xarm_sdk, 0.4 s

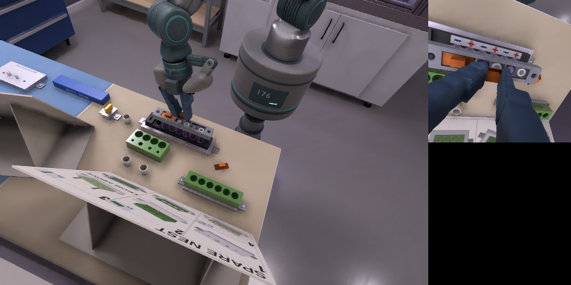R 502 -243 119, 3 21 -98, 10 97 21, 19. Base. Camera 950 -111 605, -61 -5 -79, -26 95 14
arm.set_servo_cartesian([502.4, -243.1, 119.5, 167.9, 0.6, 173.7])
arm.set_gripper_position(175)
base.move(0.0, 0.0, 0.0)

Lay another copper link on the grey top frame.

arm.set_servo_cartesian([500.0, -243.2, 112.9, 167.8, 0.1, 174.4])
arm.set_gripper_position(130)
base.move(0.2, 0.0, 0.0)
